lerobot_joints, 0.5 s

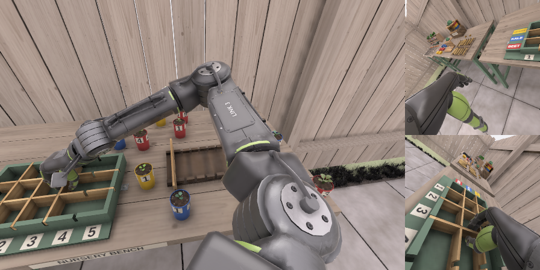R joints 106 48 -117 108 53 -35 58, 556 -143 864, 20 10 -98, 88 42 22, 16, tips 16 32 124, 23 63 126, 6 63 125, -10 40 66, -22 39 60. L joints 117 72 -88 114 82 -87 46, 452 329 1038, 1 -1 -100, -100 -9 -1, 96, tips 15 12 123, 21 -106 124, 4 -106 125, -13 -107 122, -28 -104 102. Torso joints 304. Base. Head -59 38. Camera 67 -73 1285, 41 -68 -61, -85 -52 0
{"right_j1.pos": 106.3, "right_j2.pos": 47.9, "right_j3.pos": -116.8, "right_j4.pos": 107.8, "right_j5.pos": 53.4, "right_j6.pos": -35.1, "right_j7.pos": 58.0, "right_grip.pos": 16, "right_thumb_x.pos": 15.5, "right_thumb_y.pos": 32.1, "right_thumb_z.pos": 124.0, "right_index_x.pos": 23.1, "right_index_y.pos": 62.7, "right_index_z.pos": 125.8, "right_middle_x.pos": 6.4, "right_middle_y.pos": 63.0, "right_middle_z.pos": 125.4, "right_ring_x.pos": -9.9, "right_ring_y.pos": 40.0, "right_ring_z.pos": 66.3, "right_little_x.pos": -21.5, "right_little_y.pos": 39.2, "right_little_z.pos": 59.8, "left_j1.pos": 117.4, "left_j2.pos": 72.1, "left_j3.pos": -87.6, "left_j4.pos": 113.8, "left_j5.pos": 82.4, "left_j6.pos": -86.7, "left_j7.pos": 46.3, "left_grip.pos": 100, "left_thumb_x.pos": 15.1, "left_thumb_y.pos": 12.0, "left_thumb_z.pos": 123.1, "left_index_x.pos": 21.1, "left_index_y.pos": -105.7, "left_index_z.pos": 124.2, "left_middle_x.pos": 4.0, "left_middle_y.pos": -106.2, "left_middle_z.pos": 125.3, "left_ring_x.pos": -12.5, "left_ring_y.pos": -106.9, "left_ring_z.pos": 121.5, "left_little_x.pos": -28.1, "left_little_y.pos": -104.4, "left_little_z.pos": 102.2, "t1.pos": 303.6, "forward.pos": 0.0, "left.pos": 0.0, "turn_left.pos": 0.0, "pan.pos": -58.7, "tilt.pos": 37.7}

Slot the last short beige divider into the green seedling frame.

{"right_j1.pos": 109.7, "right_j2.pos": 48.4, "right_j3.pos": -116.5, "right_j4.pos": 108.4, "right_j5.pos": 58.9, "right_j6.pos": -36.4, "right_j7.pos": 54.5, "right_grip.pos": 16, "right_thumb_x.pos": 15.7, "right_thumb_y.pos": 32.3, "right_thumb_z.pos": 123.9, "right_index_x.pos": 24.0, "right_index_y.pos": 61.7, "right_index_z.pos": 125.8, "right_middle_x.pos": 6.4, "right_middle_y.pos": 62.7, "right_middle_z.pos": 125.2, "right_ring_x.pos": -9.7, "right_ring_y.pos": 40.1, "right_ring_z.pos": 66.7, "right_little_x.pos": -20.4, "right_little_y.pos": 39.2, "right_little_z.pos": 59.8, "left_j1.pos": 117.4, "left_j2.pos": 72.1, "left_j3.pos": -87.6, "left_j4.pos": 113.8, "left_j5.pos": 82.4, "left_j6.pos": -86.7, "left_j7.pos": 46.4, "left_grip.pos": 100, "left_thumb_x.pos": 15.1, "left_thumb_y.pos": 12.0, "left_thumb_z.pos": 123.1, "left_index_x.pos": 21.1, "left_index_y.pos": -105.7, "left_index_z.pos": 124.2, "left_middle_x.pos": 4.0, "left_middle_y.pos": -106.2, "left_middle_z.pos": 125.3, "left_ring_x.pos": -12.5, "left_ring_y.pos": -106.9, "left_ring_z.pos": 121.5, "left_little_x.pos": -28.1, "left_little_y.pos": -104.4, "left_little_z.pos": 102.2, "t1.pos": 303.6, "forward.pos": 0.1, "left.pos": 0.1, "turn_left.pos": 0.0, "pan.pos": -58.7, "tilt.pos": 37.7}
